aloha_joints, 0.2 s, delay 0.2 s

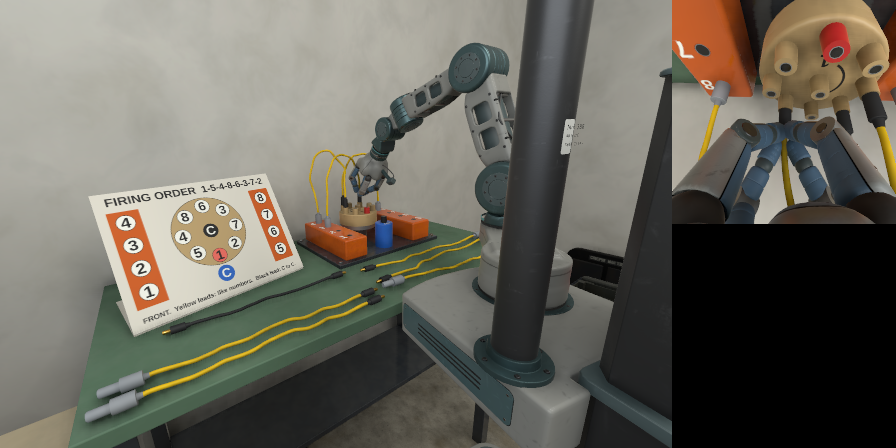R joints 40 -56 13 106 4 23 -45, 697 8 170, 61 10 -79, 40 82 41, 6, tips 0 -9 158, 12 0 159, 0 16 158, -16 0 158. Torso joints 576. Base. Camera -284 476 355, 90 -33 -27, -36 -93 -5
[0.706, -0.969, 0.234, 1.848, 0.068, 0.397, -0.786, 0.04, 0.000, -0.009, 0.158, 0.012, 0.000, 0.159, 0.000, 0.016, 0.158, -0.016, 0.000, 0.158, 0.576, 0.000, 0.000, 0.000]

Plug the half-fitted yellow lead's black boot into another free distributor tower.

[0.707, -0.971, 0.216, 1.851, 0.069, 0.419, -0.788, 0.14, 0.000, -0.021, 0.157, 0.020, 0.000, 0.157, 0.000, 0.021, 0.157, -0.021, 0.000, 0.157, 0.577, 0.000, 0.000, 0.000]
